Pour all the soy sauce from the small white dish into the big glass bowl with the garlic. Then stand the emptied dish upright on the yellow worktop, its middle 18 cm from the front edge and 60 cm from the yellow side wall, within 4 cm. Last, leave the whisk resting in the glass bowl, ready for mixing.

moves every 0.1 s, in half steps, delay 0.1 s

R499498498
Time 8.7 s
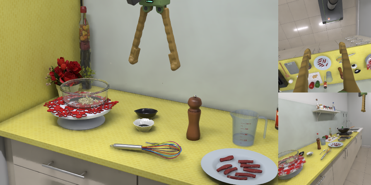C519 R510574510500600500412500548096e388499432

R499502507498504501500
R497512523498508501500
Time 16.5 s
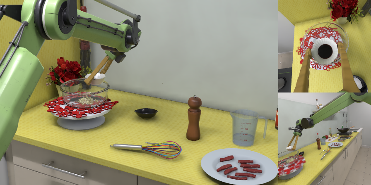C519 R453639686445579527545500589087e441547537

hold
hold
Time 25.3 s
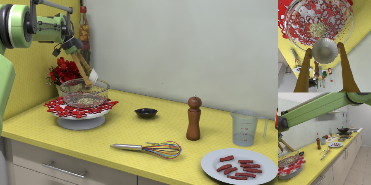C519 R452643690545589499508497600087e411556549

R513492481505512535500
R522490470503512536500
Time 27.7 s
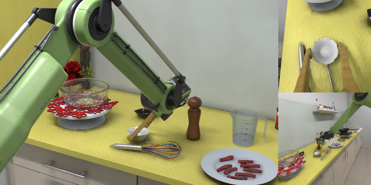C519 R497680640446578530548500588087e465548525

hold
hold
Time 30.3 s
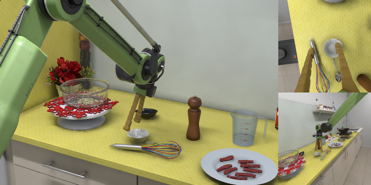C519 R492666631477597511542500591070e449531518

R475494470485492467500
R475496470485492467483
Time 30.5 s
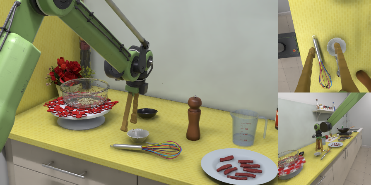C519 R490666628488599505539500592062e444528517

R474500468488494468500
R477506469489498470486
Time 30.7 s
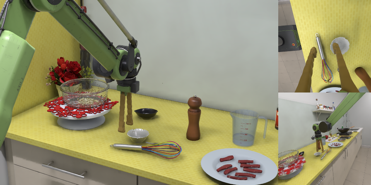C519 R487666625500600500537500593052e439525516

R482508475491500476500
R485506482493500484500
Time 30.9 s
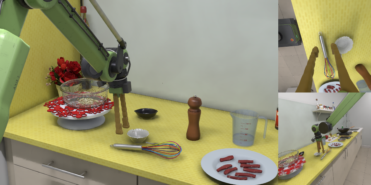C519 R485667622511599496536500593042e435523515

hold
R498498495499500498500
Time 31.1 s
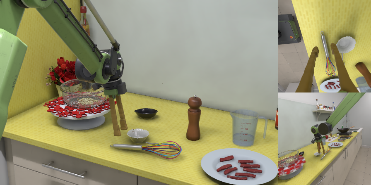C519 R483668620516599494536500593042e433523515

R499498498
hold
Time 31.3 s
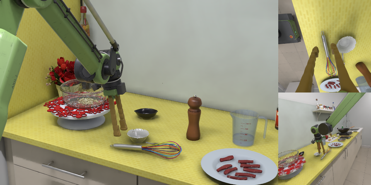C519 R484668620516598494536500593042e433523515

hold
hold
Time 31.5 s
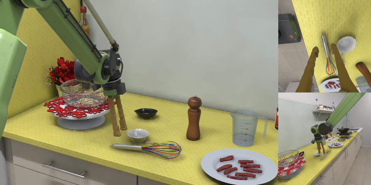C519 R483668620516598494536500593042e433523515

hold
hold
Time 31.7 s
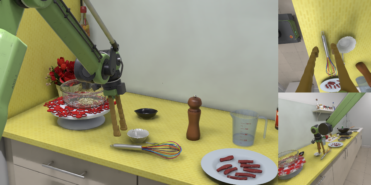C519 R483668620516598494536500593042e433523515

hold
hold
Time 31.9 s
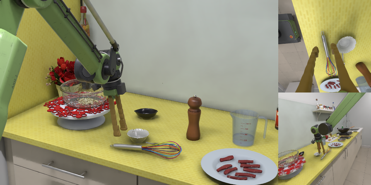C519 R483668620516598494536500593042e433523515

hold
hold
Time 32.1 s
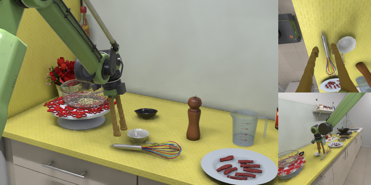C519 R483668620516598494536500593042e433523515

hold
hold
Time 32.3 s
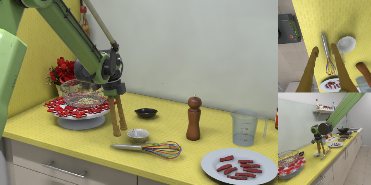C519 R483668620516598494536500593042e433523515

hold
hold
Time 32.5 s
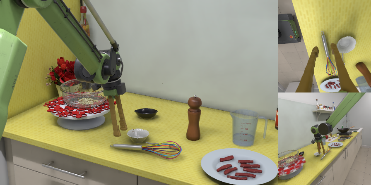C519 R483668620516598494536500593042e433523515

hold
R503518497
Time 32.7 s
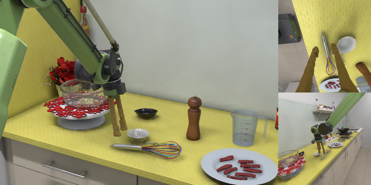C519 R483668620516598494536500593042e433523515

R505540498
R506554499
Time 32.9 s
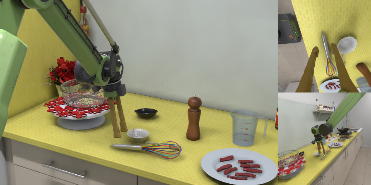C519 R484670620516598494536500593042e433524516

R504554498
R501544497
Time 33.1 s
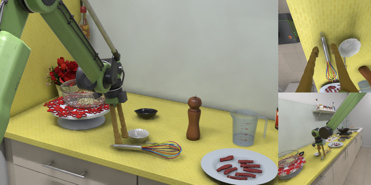C519 R485677620516598494536500593042e434526519

R500534500
R499518498
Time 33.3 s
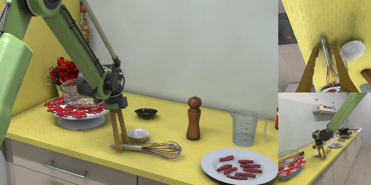C519 R485682620516598494536500593042e435529522

hold
hold
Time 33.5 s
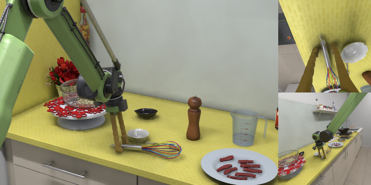C519 R485683620516598494536500593042e436530523

R500498500500500500460
R500498500500500500460
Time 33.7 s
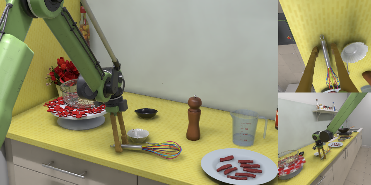C519 R485683620516598494536500593042e436530523

R499498498500500500460
hold
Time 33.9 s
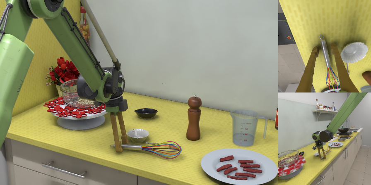C519 R485683620516599493536500593039e436530523

R499498498500500500464
hold
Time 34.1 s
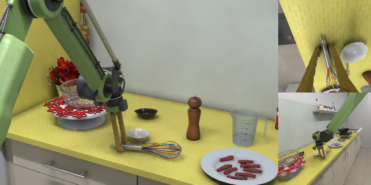C519 R485683620516599493536500593023e436530523

hold
hold
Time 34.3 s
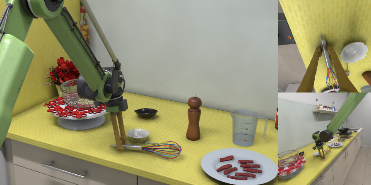C519 R485683620516599493536500593017e436530523

hold
hold
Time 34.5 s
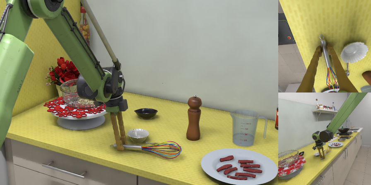C519 R485683620516599493536500593016e436530523

hold
hold
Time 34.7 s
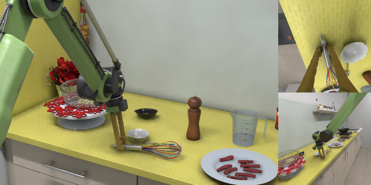C519 R485683620516599493536500593016e436530523

hold
hold
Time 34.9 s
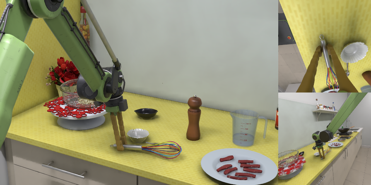C519 R485683620516599493536500593016e436530523

hold
hold
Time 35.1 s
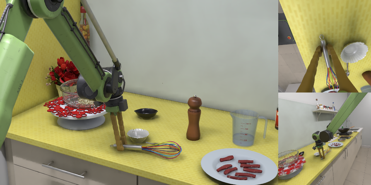C519 R485683620516599493536500593016e436530523

hold
hold
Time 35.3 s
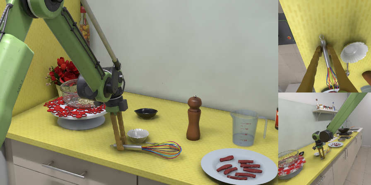C519 R485683620516599493536500593016e436530523

R496480502500496500500
R495456502500490500500
